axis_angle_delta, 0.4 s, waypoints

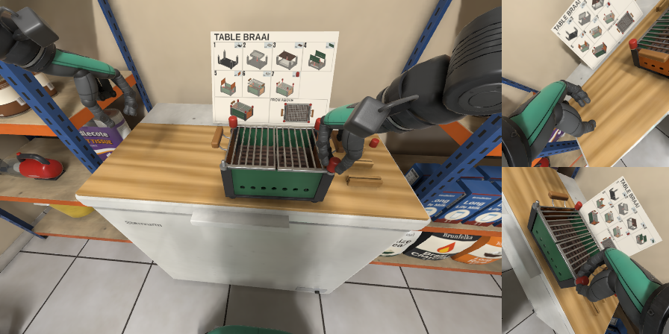R 433 -117 152, 3 -7 -100, 87 50 -1, 15, tips 15 27 125, 24 55 125, 7 61 127, -10 43 56, -22 42 51. L 497 326 194, -1 0 -100, -96 27 1, 36, tips 15 -21 125, 24 -72 125, 6 -73 126, -10 -40 66, -22 -39 60. Base. Head 5 36. Camera 163 8 402, 69 8 -72, 9 -100 -2

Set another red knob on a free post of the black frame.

right position: 0.2 0.1 1.9; gripper: 3.0; thumb: 0.0 -0.8 0.0; index: 0.0 1.4 0.0; middle: 0.0 1.0 -0.1; ring: 0.0 -0.2 0.3; little: 0.1 -0.1 0.1
left position: 0.0 0.0 -0.1; gripper: 3.6; thumb: 0.0 0.0 0.0; middle: 0.0 0.0 0.0; ring: 0.0 0.0 -0.1; little: 0.0 0.0 0.0
base: 0.0 0.0 0.0
